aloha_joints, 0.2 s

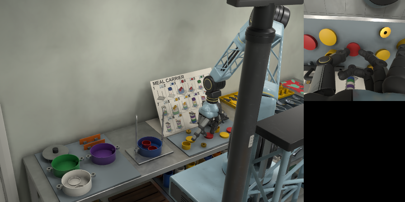R joints 53 46 27 111 -37 32 -89, 576 -331 41, 0 0 -100, 4 100 0, 24, tips 0 -25 177, 30 123 158, 0 22 179, -30 -26 119. Torso joints 555. Base. Camera -506 774 972, 74 -50 -45, -56 -83 2
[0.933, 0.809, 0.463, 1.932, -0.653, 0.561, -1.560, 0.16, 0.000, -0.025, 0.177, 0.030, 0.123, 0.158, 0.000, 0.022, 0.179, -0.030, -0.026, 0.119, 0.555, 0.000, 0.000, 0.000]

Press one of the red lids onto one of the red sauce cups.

[0.932, 0.811, 0.461, 1.932, -0.654, 0.559, -1.559, 0.06, 0.000, -0.017, 0.173, 0.030, 0.123, 0.159, 0.000, 0.010, 0.174, -0.030, -0.025, 0.120, 0.554, 0.000, 0.000, 0.000]
